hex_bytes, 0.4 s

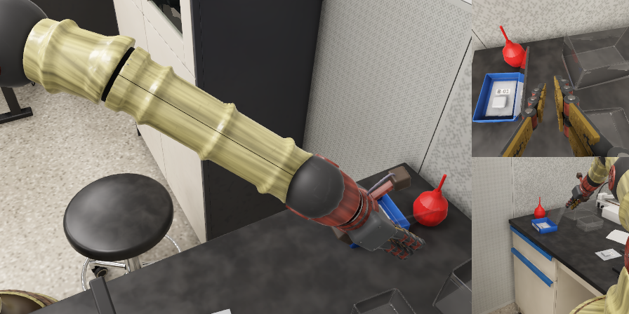R 289 621 467, 68 70 22, 31 0 -95, 15. Camera 747, 0 68 74, 100 0 0

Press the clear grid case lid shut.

8535ED7C0800800800E32
